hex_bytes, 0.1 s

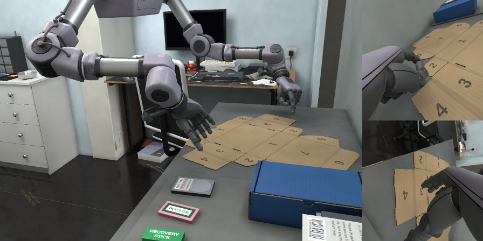R 38 379 848, 51 84 -18, 9 15 98, 96, tips 15 -12 123, 26 105 124, 5 106 125, -16 106 122, -40 102 103. L 384 412 1185, -15 95 -29, -39 21 90, 0, tips 33 -78 95, 26 -110 121, 5 -40 64, -11 -38 59, -27 -36 54. Base. Camera 1297, -2 34 94, 100 5 0

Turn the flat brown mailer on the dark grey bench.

800800800800800800000800800800800800800800800800800800800800800800800800800800800800FFF8008008008008008008008008008008008008008008008008727D6
